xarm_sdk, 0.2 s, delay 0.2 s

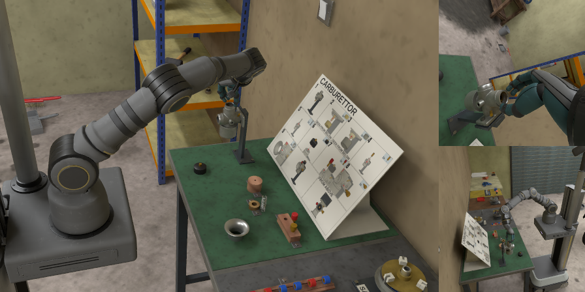R 525 302 220, 26 14 -95, -40 91 3, 28, tips 12 19 104, 20 59 105, 5 60 105. Base. Camera 89 -865 903, 27 78 -56, 95 -29 6
arm.set_servo_cartesian([524.9, 301.8, 220.4, 178.3, 17.3, -156.6])
arm.set_gripper_position(295)
arm.move_thumb(12.5, 19.1, 104.0)
arm.move_index(20.2, 59.5, 104.9)
arm.move_middle(5.5, 59.8, 104.6)
base.move(0.0, 0.0, 0.0)

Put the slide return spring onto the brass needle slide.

arm.set_servo_cartesian([523.1, 270.5, 236.2, 178.9, 17.8, -158.0])
arm.set_gripper_position(314)
arm.move_thumb(12.7, 18.9, 104.0)
arm.move_index(20.2, 60.0, 104.8)
arm.move_middle(5.5, 60.8, 105.6)
